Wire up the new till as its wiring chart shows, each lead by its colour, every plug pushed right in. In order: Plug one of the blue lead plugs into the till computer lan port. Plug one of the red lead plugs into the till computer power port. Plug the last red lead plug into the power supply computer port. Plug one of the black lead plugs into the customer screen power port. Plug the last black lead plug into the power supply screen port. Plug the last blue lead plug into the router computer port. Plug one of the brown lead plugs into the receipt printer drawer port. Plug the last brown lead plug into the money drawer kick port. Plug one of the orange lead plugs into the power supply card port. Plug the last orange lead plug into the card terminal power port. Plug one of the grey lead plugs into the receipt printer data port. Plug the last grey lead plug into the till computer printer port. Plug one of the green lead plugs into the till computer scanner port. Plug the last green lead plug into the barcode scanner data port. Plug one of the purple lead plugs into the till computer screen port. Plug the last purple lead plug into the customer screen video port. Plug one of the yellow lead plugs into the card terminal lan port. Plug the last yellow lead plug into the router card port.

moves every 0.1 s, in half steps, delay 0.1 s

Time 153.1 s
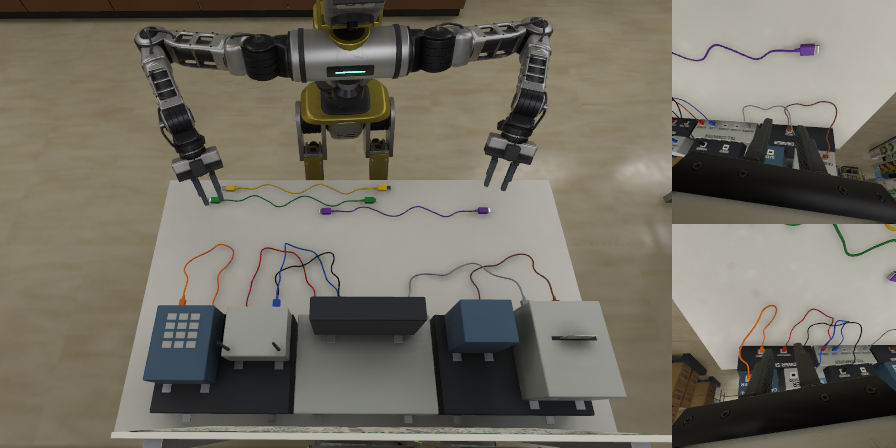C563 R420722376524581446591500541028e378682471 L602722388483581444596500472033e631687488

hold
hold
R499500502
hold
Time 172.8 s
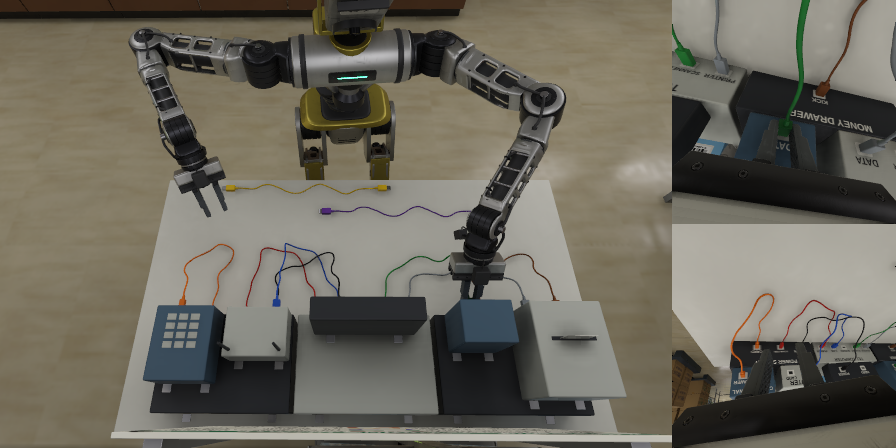C563 R422722371525580446590501543033e378677466 L578732315501582443600500500017e611667406

L499500484
hold
hold
L499500493
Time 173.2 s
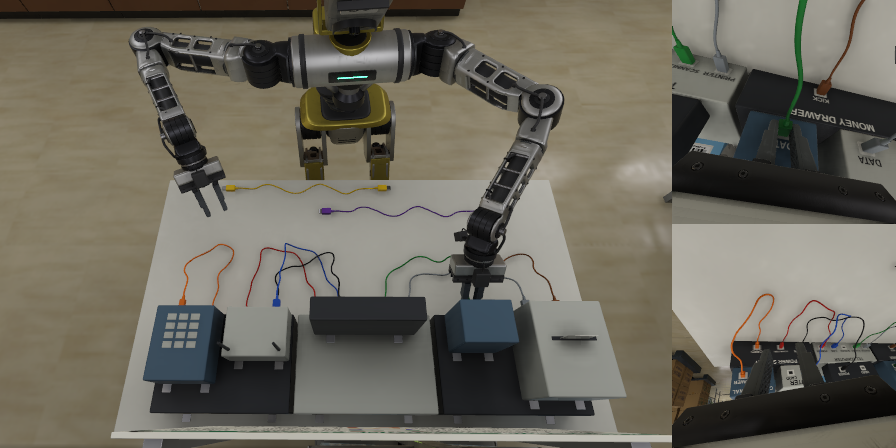C563 R422722371525580446590501543033e378677466 L578732314501582443600500500017e610667406

L499500497496502500516
L498500499
L499500502499500502500
hold
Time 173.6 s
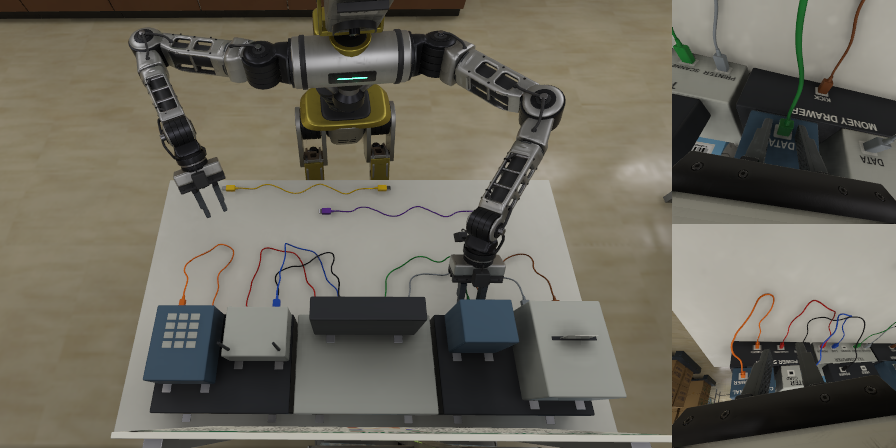C563 R422723371525580446591501542033e378677466 L577732314500581442600499500033e611667406

L501498503
L500484513
L498466533498502499500
L496458563498514499500e540472548
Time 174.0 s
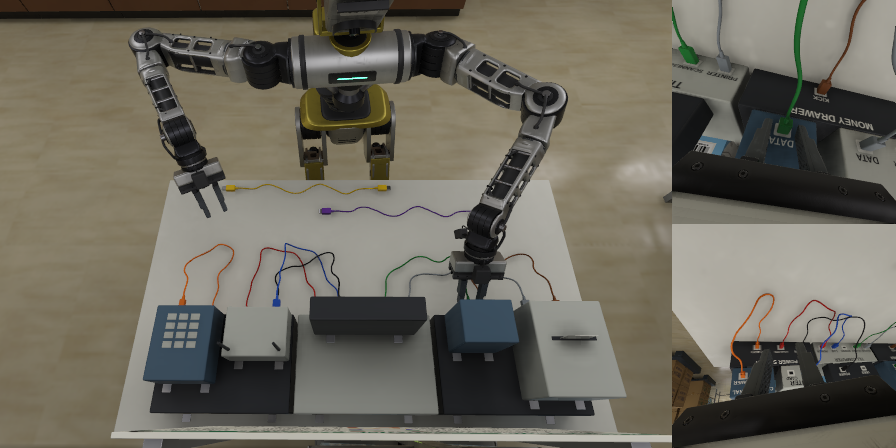C563 R422723371525580446591501543033e378677466 L577731315500581442600500500033e612666407

L488464586500528500500
L458484591503540499500
L426506588501546498500
L405522581500548500500
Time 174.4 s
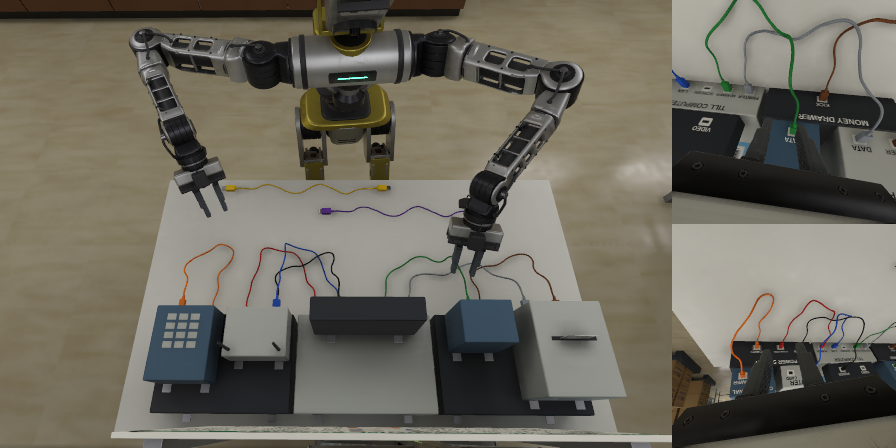C563 R422722371525580446590501543033e378677466 L571724334487581443597499477033e621663419

L400528578500548500500e500502500
L398528577501548498500
L398526577501548498500
L400526578502546501500
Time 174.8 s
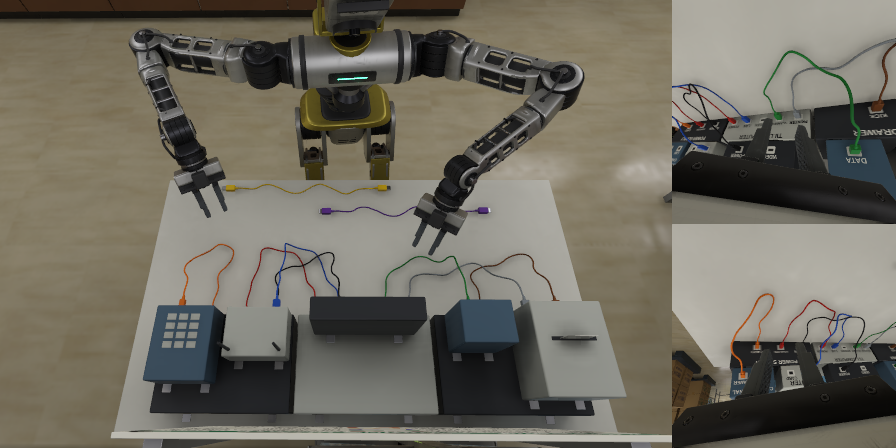C563 R422723371525580446591501543033e378677466 L549729351469581451583498444033e622664420

L401526576502546501500
L401526576500548500500e467502460
L400526578500548500500e459502453
L401526579500546500500e452506450
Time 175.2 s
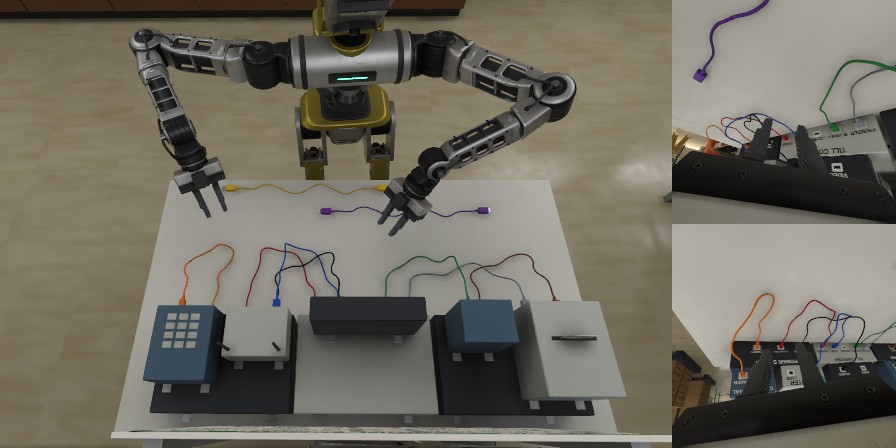C563 R422722371525580446591501543033e378677466 L528735367454581465559498419033e617665413

L404526578500546500500
L404526578500546500500
L407528577500546500500
L418540565500544500500
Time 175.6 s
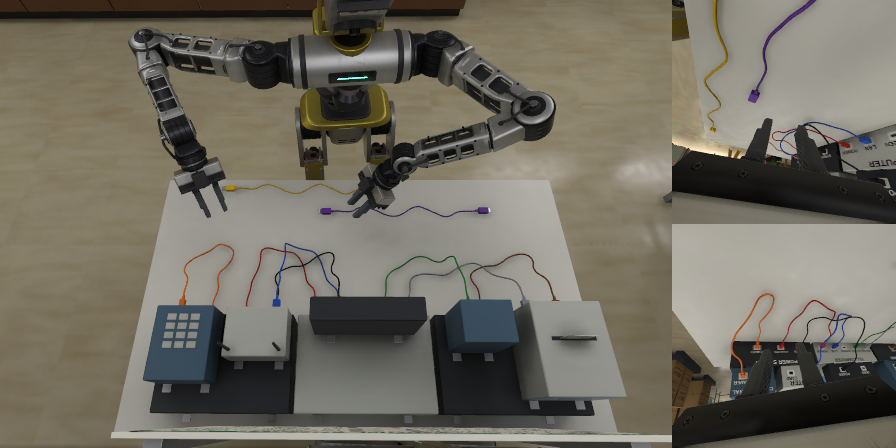C563 R422723371525580446591501543033e378677466 L509740382446581480532498405033e605667402

L434552547500542500500
L461554527500532500500e444514473
L482544509500520500500e461508484
L495524502500510500500e483506493
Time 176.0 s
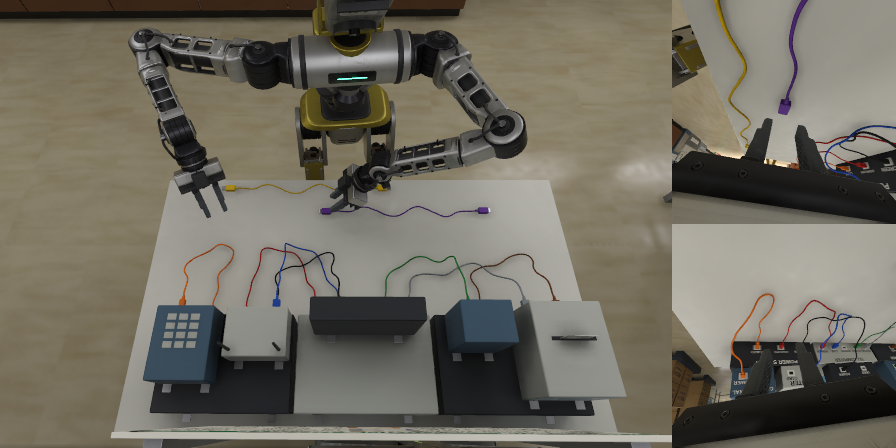C563 R422723371525580446591501543033e378677466 L494751393442582498500498400033e591672393

L498508499e496504498
Le500502500
hold
L500502500
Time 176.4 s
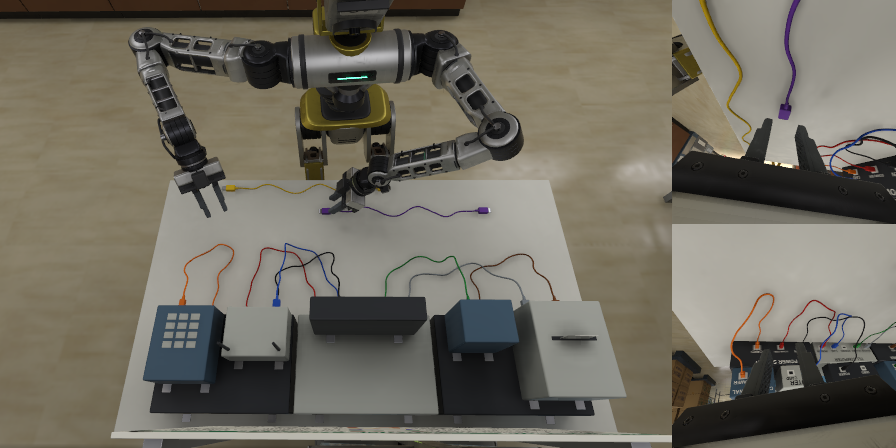C563 R422723371525580446590501543033e378677466 L494753393442582500497498400033e588673392

L490518502503494499500
L479536500505490498500
L479540500503492499500
L488536501
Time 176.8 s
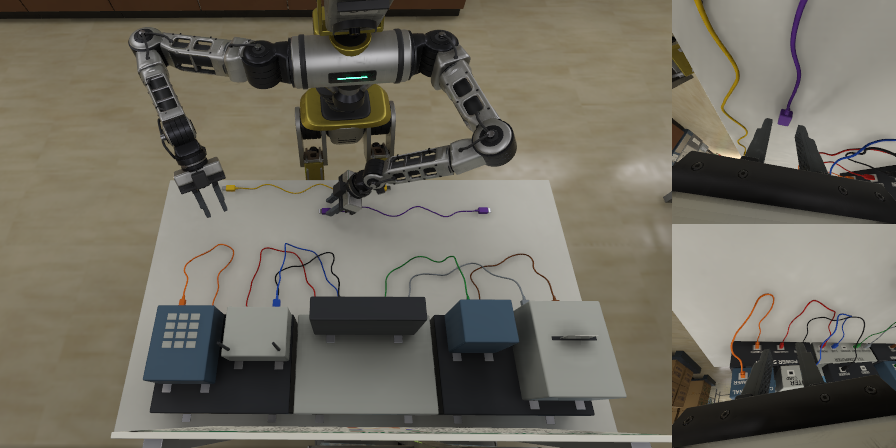C563 R422723371525580446591501543033e378677466 L491758393443582499502500400033e586677391

L497522501500498500500
L500508500
hold
L500500500500500500467
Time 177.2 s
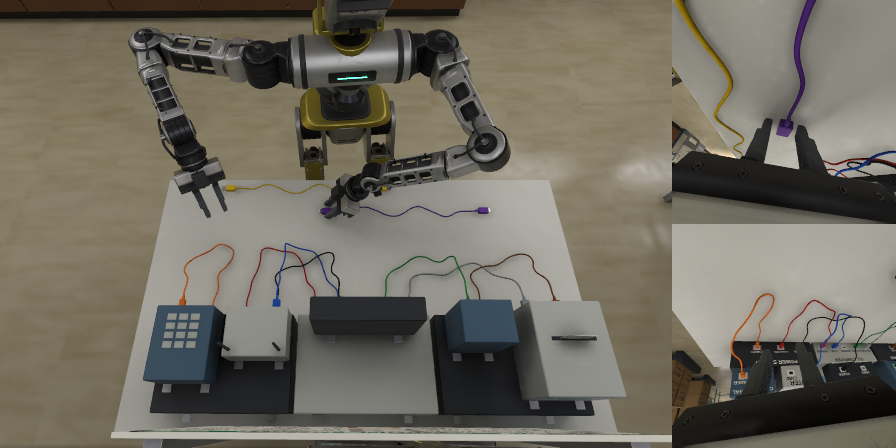C563 R422723371525580446591501543033e378677466 L490762394443582498503500400033e585683391

L500500500
hold
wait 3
L502474492500496500500
L506446485500486500500
